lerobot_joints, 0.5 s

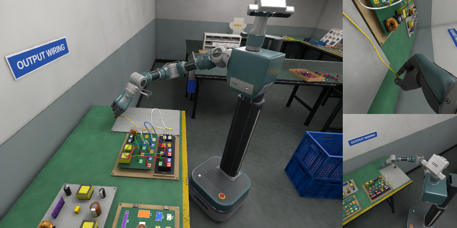R joints 33 58 -31 93 55 -48 -39, 636 -357 873, 45 -40 -80, 66 75 0, 0, tips 15 36 124, 16 56 125, 6 44 65, -10 41 58, -21 41 52. Torso joints 654. Base. Camera 942 457 1425, -55 -64 -54, -78 62 5
{"j1.pos": 33.4, "j2.pos": 58.2, "j3.pos": -31.1, "j4.pos": 93.3, "j5.pos": 54.6, "j6.pos": -47.6, "j7.pos": -39.4, "grip.pos": 0, "thumb_x.pos": 14.5, "thumb_y.pos": 36.2, "thumb_z.pos": 124.3, "index_x.pos": 16.0, "index_y.pos": 56.4, "index_z.pos": 125.3, "middle_x.pos": 6.3, "middle_y.pos": 44.2, "middle_z.pos": 65.2, "ring_x.pos": -9.7, "ring_y.pos": 40.8, "ring_z.pos": 57.9, "little_x.pos": -21.5, "little_y.pos": 40.8, "little_z.pos": 52.4, "t1.pos": 653.9, "forward.pos": 0.0, "left.pos": 0.0, "turn_left.pos": 0.0}

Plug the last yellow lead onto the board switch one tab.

{"j1.pos": 42.7, "j2.pos": 62.1, "j3.pos": -27.8, "j4.pos": 105.8, "j5.pos": 64.7, "j6.pos": -67.8, "j7.pos": -28.9, "grip.pos": 0, "thumb_x.pos": 16.5, "thumb_y.pos": 49.9, "thumb_z.pos": 119.9, "index_x.pos": 18.0, "index_y.pos": 42.7, "index_z.pos": 120.2, "middle_x.pos": 6.3, "middle_y.pos": 45.3, "middle_z.pos": 62.5, "ring_x.pos": -10.6, "ring_y.pos": 42.4, "ring_z.pos": 55.6, "little_x.pos": -21.4, "little_y.pos": 41.4, "little_z.pos": 50.8, "t1.pos": 653.9, "forward.pos": 0.0, "left.pos": 0.0, "turn_left.pos": 0.0}
